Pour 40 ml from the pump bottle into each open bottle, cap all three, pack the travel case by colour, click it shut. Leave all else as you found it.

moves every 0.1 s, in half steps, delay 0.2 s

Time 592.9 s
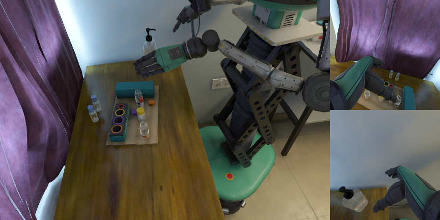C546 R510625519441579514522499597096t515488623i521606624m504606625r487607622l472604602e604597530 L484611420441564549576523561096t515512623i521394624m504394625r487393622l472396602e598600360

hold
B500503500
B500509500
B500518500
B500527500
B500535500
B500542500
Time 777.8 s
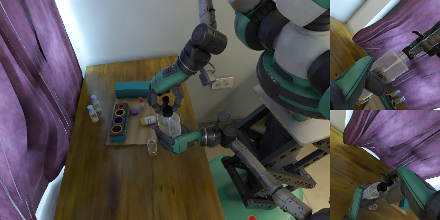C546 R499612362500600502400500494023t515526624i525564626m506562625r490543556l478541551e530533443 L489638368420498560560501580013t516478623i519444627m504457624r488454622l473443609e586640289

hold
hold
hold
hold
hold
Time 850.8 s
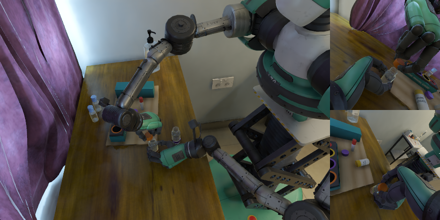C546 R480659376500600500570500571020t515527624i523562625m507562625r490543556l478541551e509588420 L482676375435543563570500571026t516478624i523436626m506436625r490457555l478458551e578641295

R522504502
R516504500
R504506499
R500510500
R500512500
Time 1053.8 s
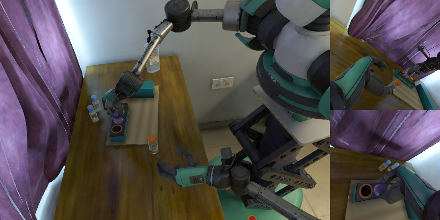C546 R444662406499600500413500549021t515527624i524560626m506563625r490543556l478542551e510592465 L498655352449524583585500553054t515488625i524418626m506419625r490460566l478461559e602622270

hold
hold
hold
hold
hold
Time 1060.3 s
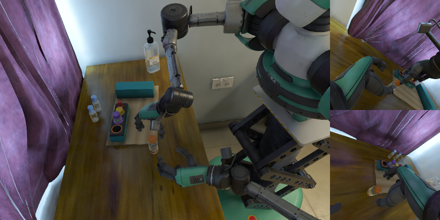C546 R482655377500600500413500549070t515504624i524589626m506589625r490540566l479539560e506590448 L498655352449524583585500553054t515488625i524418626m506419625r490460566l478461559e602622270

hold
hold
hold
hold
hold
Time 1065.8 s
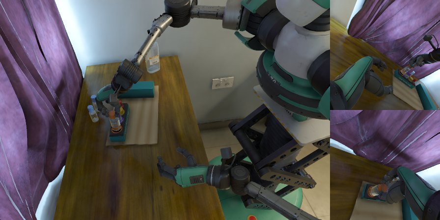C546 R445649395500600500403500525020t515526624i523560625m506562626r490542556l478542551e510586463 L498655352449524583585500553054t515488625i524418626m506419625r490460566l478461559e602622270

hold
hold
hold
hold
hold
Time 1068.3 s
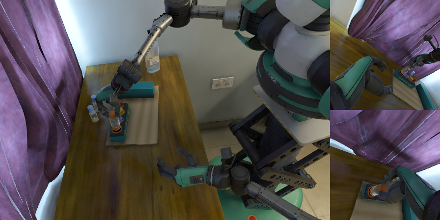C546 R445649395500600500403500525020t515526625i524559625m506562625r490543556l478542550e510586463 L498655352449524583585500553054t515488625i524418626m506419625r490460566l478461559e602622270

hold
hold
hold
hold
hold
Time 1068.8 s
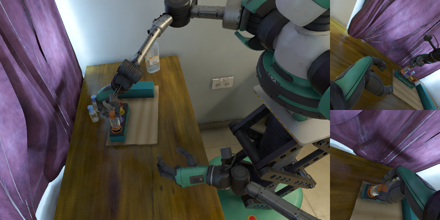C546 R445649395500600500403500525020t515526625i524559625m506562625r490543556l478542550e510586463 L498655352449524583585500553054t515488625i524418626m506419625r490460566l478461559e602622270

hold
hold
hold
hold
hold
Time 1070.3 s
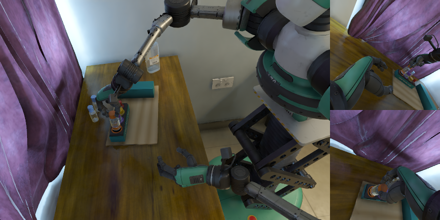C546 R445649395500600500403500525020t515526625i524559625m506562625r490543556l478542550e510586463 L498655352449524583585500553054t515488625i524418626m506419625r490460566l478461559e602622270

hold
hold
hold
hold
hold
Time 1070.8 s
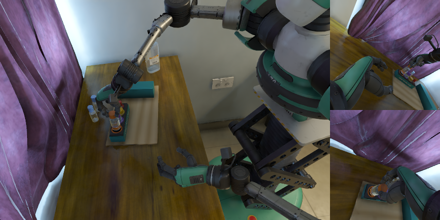C546 R445649395500600500403500525020t515526625i524559625m506562625r490543556l478542550e510586463 L498655352449524583585500553054t515488625i524418626m506419625r490460566l478461559e602622270

hold
hold
hold
R500500500
R499506498506500502500
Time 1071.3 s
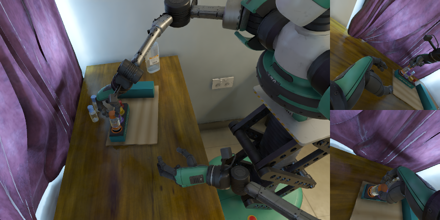C546 R445649395500600500403500525020t515526625i524559625m506562625r490543556l478542550e510586463 L498655352449524583585500553054t515488625i524418626m506419625r490460566l478461559e602622270

R499512496510500503500
R499516496508500502500
R501516498
hold
Rt500522493m500486493
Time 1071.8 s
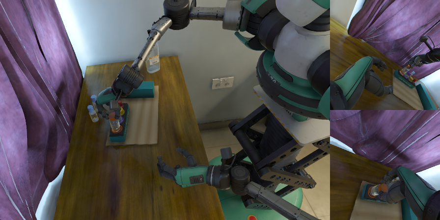C546 R444653395498600505403497525020t515526625i524559625m506562625r490543556l478542550e509587460 L498655352449524583585500553054t515488625i524418626m506419625r490460566l478461559e602622270

R500500500
R500500500
hold
hold
hold
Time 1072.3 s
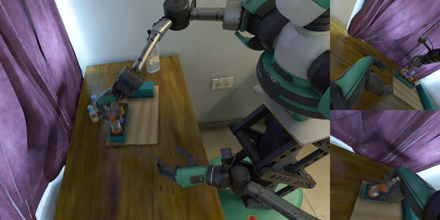C546 R444653395498600505403497525020t514526624i524559625m507562625r490543556l478542550e509588460 L498655352449524583585500553054t515488625i524418626m506419625r490460566l478461559e602622270

hold
hold
hold
hold
hold
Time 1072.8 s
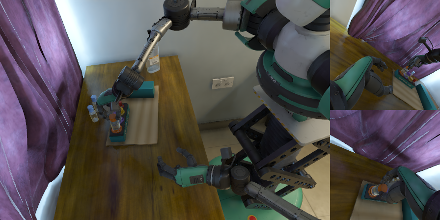C546 R444653395498600505403497525020t514526624i524559625m507562625r490543556l478542550e509588460 L498655352449524583585500553054t515488625i524418626m506419625r490460566l478461559e602622270

Rt502523493m499487494
hold
hold
hold
hold
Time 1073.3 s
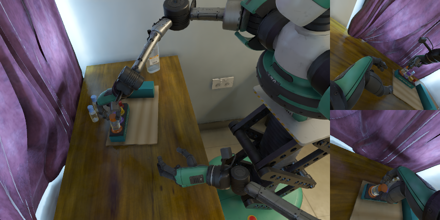C546 R444653395498600505403497525020t514526624i524559625m507562625r490543556l478542550e509588460 L498655352449524583585500553054t515488625i524418626m506419625r490460566l478461559e602622270

hold
Rt503523493
hold
hold
hold
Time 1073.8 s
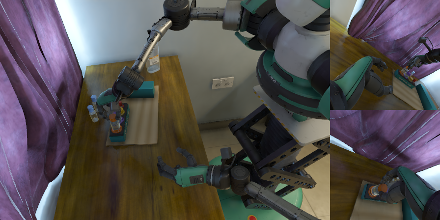C546 R444653395498600505403497525020t515526624i524559625m507562625r490543556l478542550e509588460 L498655352449524583585500553054t515488625i524418626m506419625r490460566l478461559e602622270

hold
hold
hold
hold
hold
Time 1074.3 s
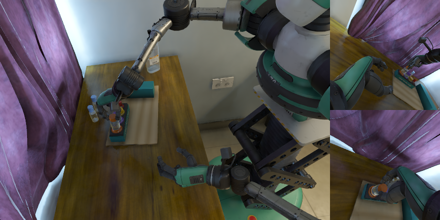C546 R444653395498600505403497525020t516526624i525559625m507562625r490543556l478542550e509588460 L498655352449524583585500553054t515488625i524418626m506419625r490460566l478461559e602622270

hold
hold
hold
hold
hold
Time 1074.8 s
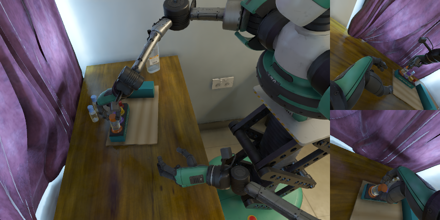C546 R444653395498600505403497525020t516526624i525559625m507562625r490543556l478542550e509588460 L498655352449524583585500553054t515488625i524418626m506419625r490460566l478461559e602622270

hold
hold
hold
hold
hold
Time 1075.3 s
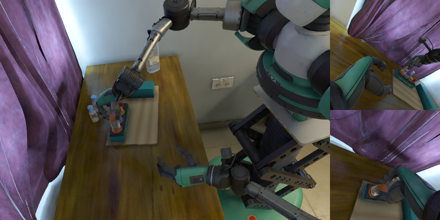C546 R444653395498600505403497525020t516526624i525559625m507562625r490543556l478542550e509588460 L498655352449524583585500553054t515488625i524418626m506419625r490460566l478461559e602622270

hold
hold
hold
hold
hold
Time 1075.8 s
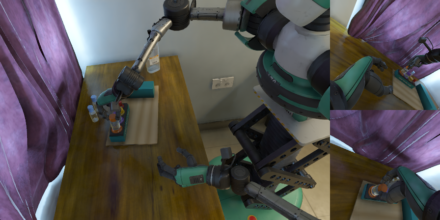C546 R444653395498600505403497525020t516526624i525559625m507562625r490543556l478542550e509588460 L498655352449524583585500553054t515488625i524418626m506419625r490460566l478461559e602622270

hold
hold
hold
hold
R500516500
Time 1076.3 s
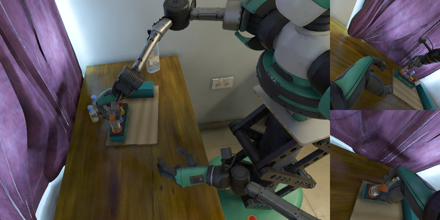C546 R444653395498600505403497525020t516526624i525559625m507562625r490543556l478542550e509588460 L498655352449524583585500553054t515488625i524418626m506419625r490460566l478461559e602622270

R500534500e498508493
R500540500
R500532500
R502518501
hold
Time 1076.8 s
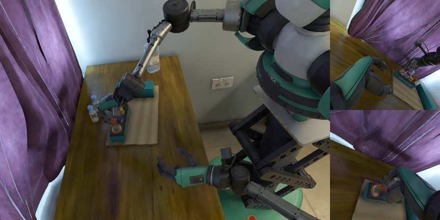C546 R444661395499600505403497525020t516526624i525559625m507562625r490543556l478542550e509590459 L498655352449524583585500553054t515488625i524418626m506419625r490460566l478461559e602622270

hold
Rt503523493i497491497
hold
hold
hold
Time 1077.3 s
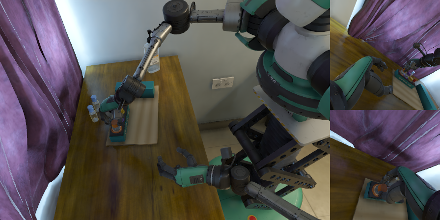C546 R444662395498600505403497525020t516526625i524560626m507562625r490543556l478542550e509591459 L498655352449524583585500553054t515488625i524418626m506419625r490460566l478461559e602622270

hold
hold
hold
hold
hold
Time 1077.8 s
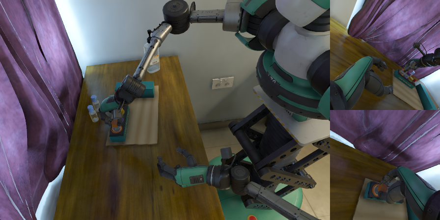C546 R444662395498600505403497525020t517526625i523560626m507562625r490543556l478542550e509591459 L498655352449524583585500553054t515488625i524418626m506419625r490460566l478461559e602622270

hold
Rt500523493
hold
hold
hold
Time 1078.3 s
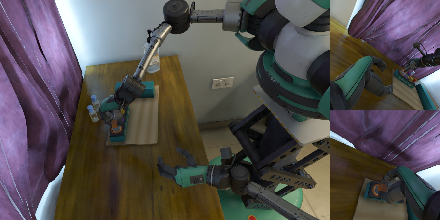C546 R444662395498600505403497525020t517526625i523560626m507562625r490543556l478542550e509591459 L498655352449524583585500553054t515488625i524418626m506419625r490460566l478461559e602622270

hold
Rt501518495i499492497m499489495
Rt500507498i500497499m500496498
Rt500499500i500501500m500501500
Rt500499500
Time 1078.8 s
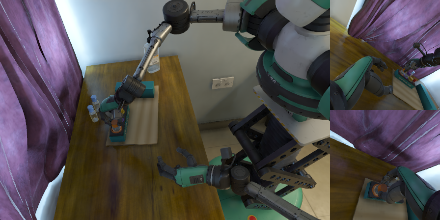C546 R444662395498600505403497525021t516525625i524560626m507562625r490543556l478542550e509591459 L498655352449524583585500553054t515488625i524418626m506419625r490460566l478461559e602622270

Rt500499500i499502500m500502500
Rt500498500i499502500m500502500
Rt500496500i500506500m500506500r500500501l500500501
Rt500492500i500514500m500511500r500497503l500498504
Rt499488500i500517500m500515500r500498506l501497504
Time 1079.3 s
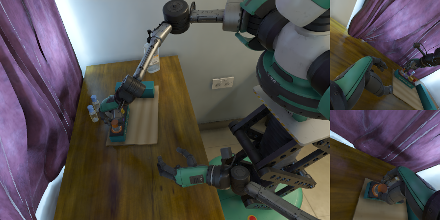C546 R444662395498600505403497525027t516522625i523563626m507565625r490543556l478542551e509591459 L498655352449524583585500553054t515488625i524418626m506419625r490460566l478461559e602622270

Rt499485500i500518500m500517500r500499504l501499503
Rt500483500i500517500m499517500r500500503l501498503
Rt500483500i500517500m499517500r500500502l501498503
Rt500483499i500514500m500518500r500500502l501499503
Rt500488498i500514498m500515499r500500502
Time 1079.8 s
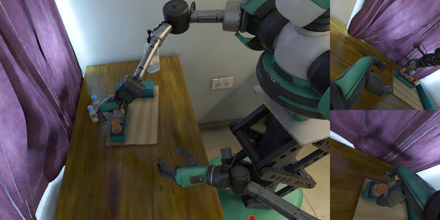C546 R444662395498600505403497525071t515503625i523588626m506588626r490541562l479539556e509591459 L498655352449524583585500553054t515488625i524418626m506419625r490460566l478461559e602622270

Ri500509498r500500502
Rm500504500r500500502l500500501
Rr500500502
Rl500500501
Rl500501501
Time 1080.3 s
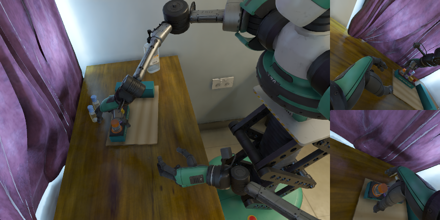C546 R444662395498600505403497525096t515488623i523605624m506606625r490541565l479538558e509591459 L498655352449524583585500553054t515488625i524418626m506419625r490460566l478461559e602622270

hold
hold
hold
hold
hold
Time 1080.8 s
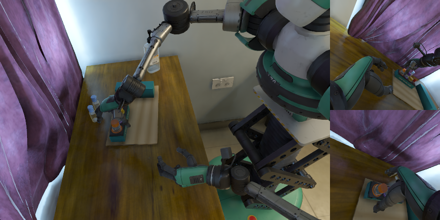C546 R444662395498600505403497525096t515488623i523605624m506606626r490541566l478539560e509591459 L498655352449524583585500553054t515488625i524418626m506419625r490460566l478461559e602622270

hold
hold
hold
hold
R500496500
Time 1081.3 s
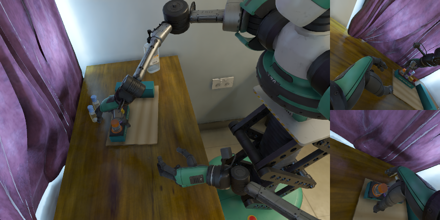C546 R444662395498600505403497525096t515488623i523605624m506606626r490541566l478539560e509591459 L498655352449524583585500553054t515488625i524418626m506419625r490460566l478461559e602622270

R500476500500498500500
R502454507502494501500
R511460536505472505500
R520480570507446512500e543482607
R526498592508432515500e565490630
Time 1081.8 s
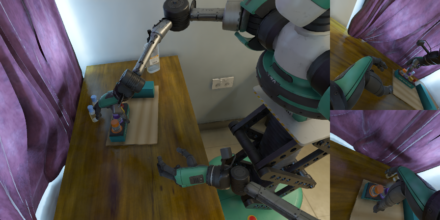C546 R445655396497600506402496520096t515488623i523605624m506606626r490541566l478539560e509589461 L498655352449524583585500553054t515488625i524418626m506419625r490460566l478461559e602622270

R529508597508426515500e582500629
R530516595510426515500e594508617
R528512593510426517500e601508601
R524510584511434513500e587502574
R521510574513446512500
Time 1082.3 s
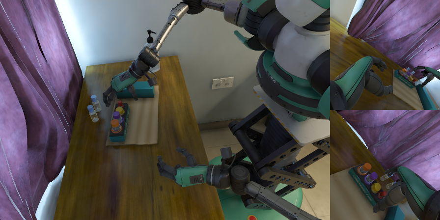C546 R451655420477597506412482456096t515488623i523605624m506606626r490541566l478539560e527587492 L498655352449524583585500552054t515488625i524418626m506419625r490460566l478461559e602622270

R519510567516452511500
R516508561518456511500
R515508556518458511500
R515508556518460509500
R515506556518458509500
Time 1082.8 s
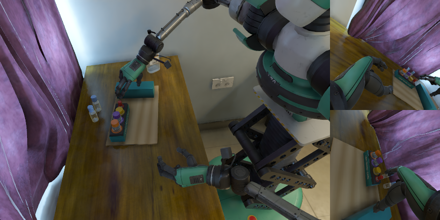C546 R456657439463593505445482418096t515488623i523605624m506606626r490541566l478539560e546588506 L498655352449524583585500553054t515488625i524418626m506419625r490460566l478461559e602622270

R515508558518456511500
R517508559518456511500
R516506554518458511500
R514504547516462511500
R509504534510474507500
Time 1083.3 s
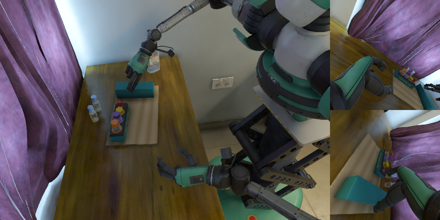C546 R459659455451587504482494402096t515488623i523605624m506606626r490541566l478539560e556591510 L498655352449524583585500553054t515488625i524418626m506419625r490460566l478461559e602622270

R504502516505488504500
hold
hold
hold
hold
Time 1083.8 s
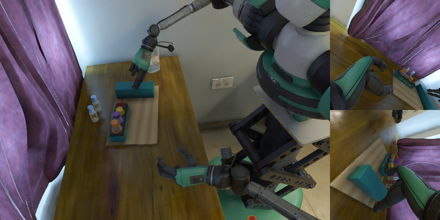C546 R461660461447585501497500400096t515488623i523605624m506606626r490541566l478539560e558591511 L498655352449524583585500553054t515488625i524418626m506419625r490460566l478461559e602622270

hold
hold
hold
hold
hold
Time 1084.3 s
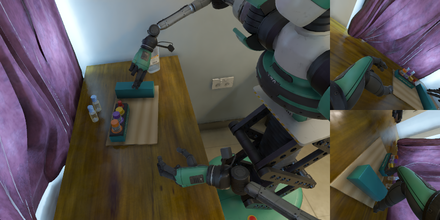C546 R461660461447585502497500400096t515488623i523605624m506606626r490541566l478539560e558591511 L498655352449524583585500553054t515488625i524418626m506419625r490460566l478461559e602622270

hold
hold
hold
hold
hold
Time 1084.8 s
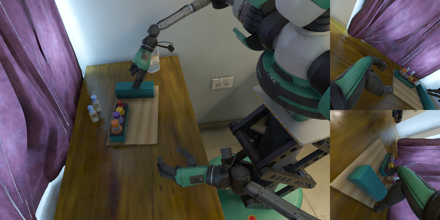C546 R461660461447585502497500400096t515488623i523605624m506606626r490541566l478539560e558591511 L498655352449524583585500553054t515488625i524418626m506419625r490460566l478461559e602622270

hold
hold
hold
hold
hold
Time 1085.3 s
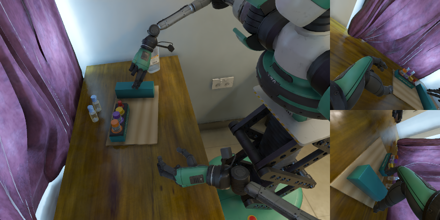C546 R461660461447585502497500400096t515488623i523605624m506606626r490541566l478539560e558591511 L498655352449524583585500553054t515488625i524418626m506419625r490460566l478461559e602622270

hold
hold
hold
hold
hold
